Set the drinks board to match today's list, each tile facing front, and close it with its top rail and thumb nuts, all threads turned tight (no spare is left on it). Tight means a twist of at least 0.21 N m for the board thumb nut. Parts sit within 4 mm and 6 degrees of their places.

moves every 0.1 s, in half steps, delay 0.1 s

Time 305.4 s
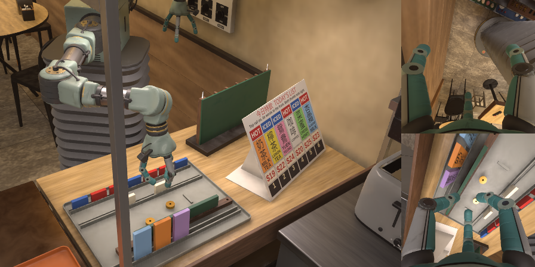C532 R476687495510598486441518579036t500474646i522513647m478513647e402626524 L479659728500600500491500400142t500582647i571459647m429459647e451573787

R449538369
R452536373
R459532391
R465526412
R476516441
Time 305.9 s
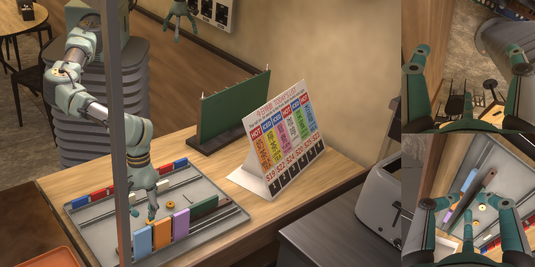C532 R467694471511598486442518579036t500474646i522513647m478513647e405628523 L479659728500600500491500400142t500582647i571459647m429459647e451573787

R484508467
hold
hold
hold
hold
hold
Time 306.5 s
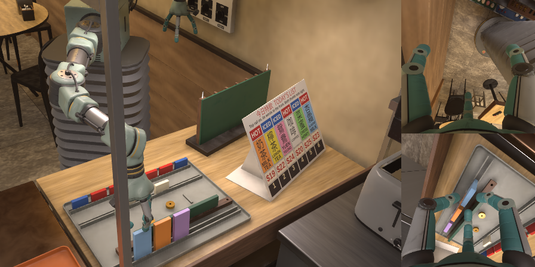C532 R465696465511598485442519579036t500474646i522513647m478513647e408629524 L479659728500600500491500400142t500582647i571459647m429459647e451573787

hold
R499496504
R501496506
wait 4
R497508504
R497520504500502500500
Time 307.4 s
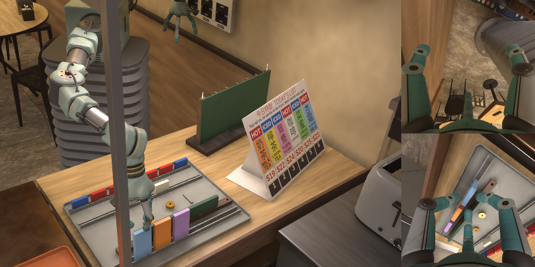C532 R465697465511598485442519579036t500474646i522513647m478513647e408629524 L479659728500600500491500400142t500582647i571459647m429459647e451573787

R497530504498502500500
R497534504
R499534504
R499530506
R499520504
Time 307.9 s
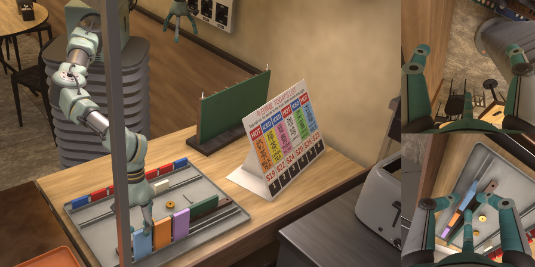C532 R465702466511598484443520580036t500474646i522513647m478513647e409630524 L479659728500600500491500400142t500582647i571459647m429459647e451573787

hold
hold
Rt500504500i496497500m505497500
Rt500512500i489494500m511493500
hold
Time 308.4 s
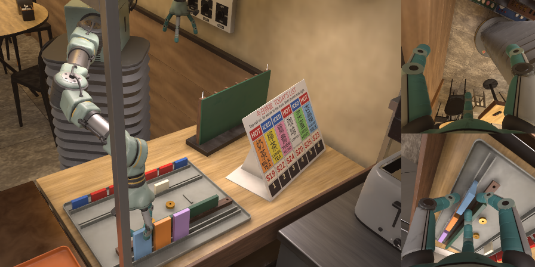C532 R465705466511598484443520580035t500474646i522513647m478513647e410631524 L479659728500600500491500400142t500582647i571459647m429459647e451573787

Rt500505500i495497499m506496499
Ri498498499
Rt500504497i496496497m505496496
Rt500506497i495496497m506496497
Rt500507497
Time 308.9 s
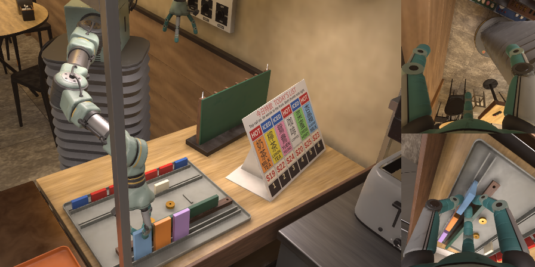C532 R465705466511598484443520580016t500482647i513508646m488508647e410631524 L479659728500600500491500400142t500582647i571459647m429459647e451573787

Rt500505498i496497498m505496498
hold
hold
R498472502
R498446502
R498412502
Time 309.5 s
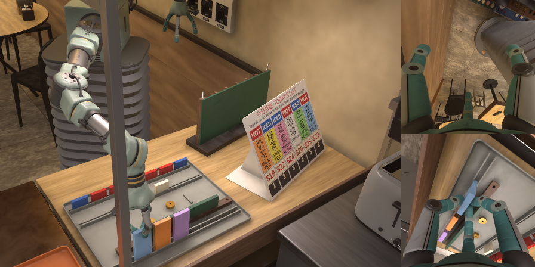C532 R465704466511598484443520580011t500483646i510507645m491507645e410631524 L479659728500600500491500400142t500582647i571459647m429459647e451573787

R497386504
R497366506
R499354508
R501350516
R507352530500498498500
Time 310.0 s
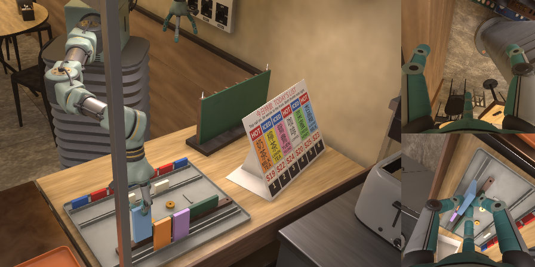C532 R465682466512598484443520579011t500483646i510507645m492507645e406627524 L479659728500600500491500400142t500582647i571459647m429459647e451573787

R513362553502498498500
R520376579502496498500
R526398604
R531420621502496500500
R535442634502496500500
